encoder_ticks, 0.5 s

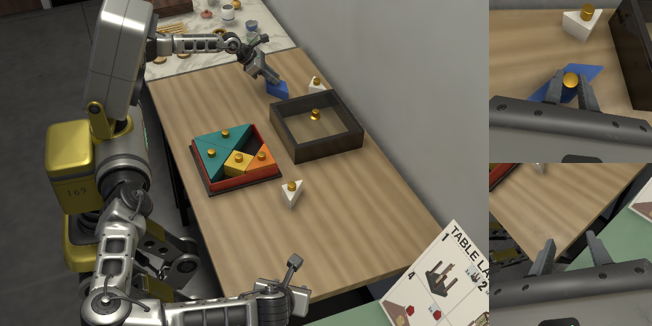R joints 49 106 -58 103 -38 62 -76, 366 -409 157, 35 61 -71, 87 -50 0, 51. L joints 56 73 -64 76 -84 39 -20, 569 478 60, 68 -17 -71, -24 -97 0, 24. Torso joints 348. Base. Camera 170 -1044 1192, 13 70 -70, 98 -22 -4
2610,3251,1383,3217,1620,2759,1184,51,2689,2878,1325,2916,1095,2488,1820,24,348,0,0,2048

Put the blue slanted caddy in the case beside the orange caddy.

2610,3252,1383,3217,1621,2759,1183,51,2746,2924,1352,3012,1069,2575,1878,10,348,0,0,2048
